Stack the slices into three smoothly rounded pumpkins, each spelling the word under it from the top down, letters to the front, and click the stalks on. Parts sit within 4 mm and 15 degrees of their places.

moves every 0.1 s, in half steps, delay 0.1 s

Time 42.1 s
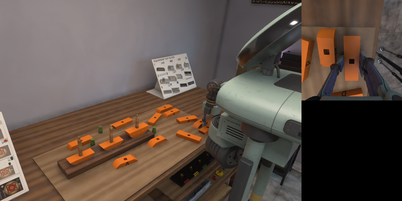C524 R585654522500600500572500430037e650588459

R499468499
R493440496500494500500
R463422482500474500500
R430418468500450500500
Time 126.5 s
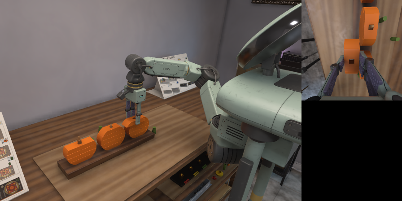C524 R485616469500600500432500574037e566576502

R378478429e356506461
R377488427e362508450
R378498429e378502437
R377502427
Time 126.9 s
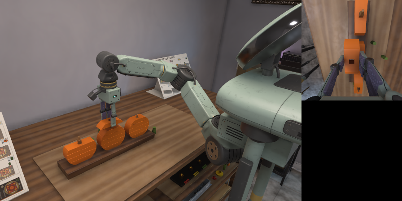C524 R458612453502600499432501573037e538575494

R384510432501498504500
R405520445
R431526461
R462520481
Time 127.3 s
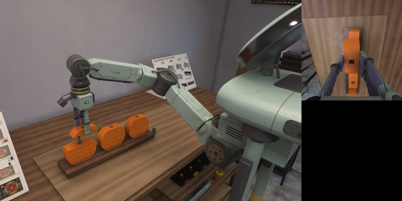C524 R436614440501600500431501573037e515576479

hold
hold
hold
hold
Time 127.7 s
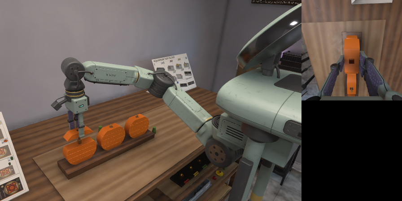C524 R433616438500600500431500573037e512577476

hold
R500512500
R500526500
R500536500
R500534500
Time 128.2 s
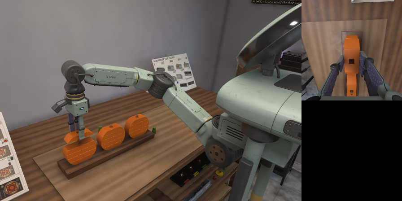C524 R433619438500600500431500573037e512578477

R500532500
R500528500
R500518500
R500506500
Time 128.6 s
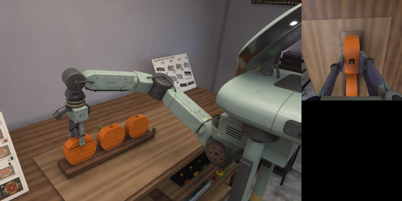C524 R433626438500600500431500573037e512581479

R500500500
hold
R500500500500500500510
R500500500500500500509
hold
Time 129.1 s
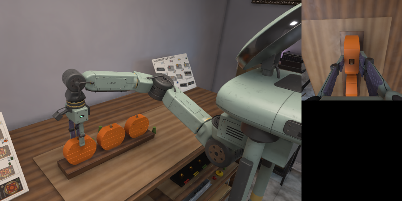C524 R433626438500600500431500573037e512582479

hold
R500496500
R500472500
R500446506
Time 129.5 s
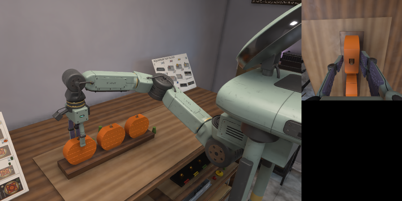C524 R433626438500600500431500573046e512582479

R502432531
R506440564
R508478595
R508518609
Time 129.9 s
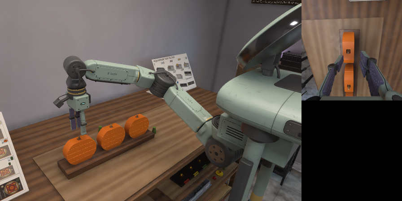C524 R433614445500600500431500573046e514577479

R508556609
R507578591
R506596569
R505604551
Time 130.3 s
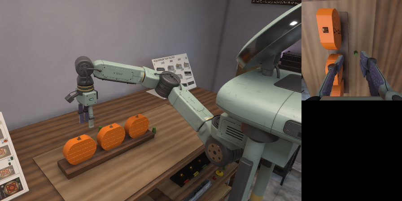C524 R435620464500600500431500573046e521582488

R502590528
R501568513
R501534501
hold
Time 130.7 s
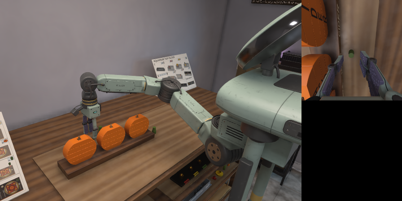C524 R436641473500600500431500573046e523591494

R500500500
hold
R500502500500500500493
R500522500
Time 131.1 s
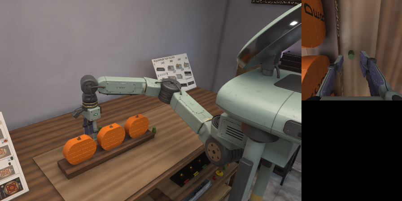C524 R436643473500600500431500573046e524592494

R503542500
R503552500
R500546500
R500528500
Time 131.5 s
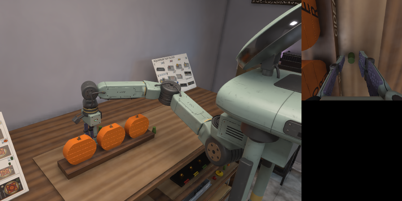C524 R437650473500600500431500573039e524595495

R499510499
R500500500
hold
R500500500500500500472
hold
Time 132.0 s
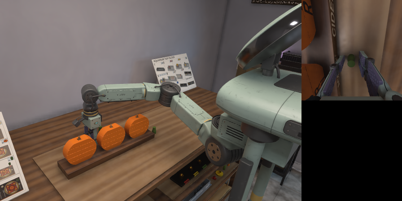C524 R436653473500600500431500573039e524597496

hold
hold
hold
hold
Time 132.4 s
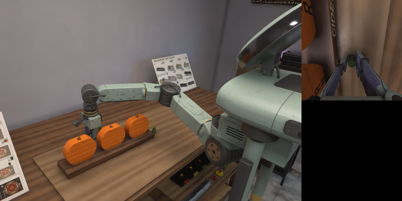C524 R436653473500600500431500573020e524597496

hold
hold
R500496500
R500470500
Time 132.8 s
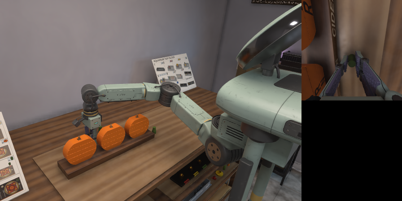C524 R436653473500600500431500573020e524597496

R504436499
R517404495
R534386489
R550378482
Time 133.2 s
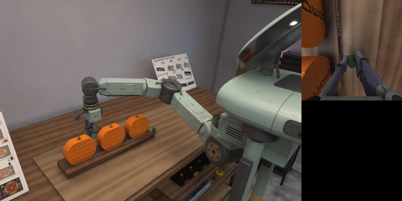C524 R437644473500600500431500573019e525591495

R563382478
R571388476
R573400474
R564428477
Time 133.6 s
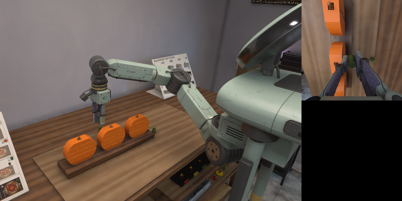C524 R450617468499600500431499573019e534579494

R554458481
R530486491
hold
hold
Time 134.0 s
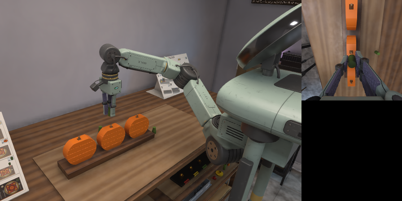C524 R460607464499600500431499573019e541573495

R500502500
R500504500
R500524500
R497546500
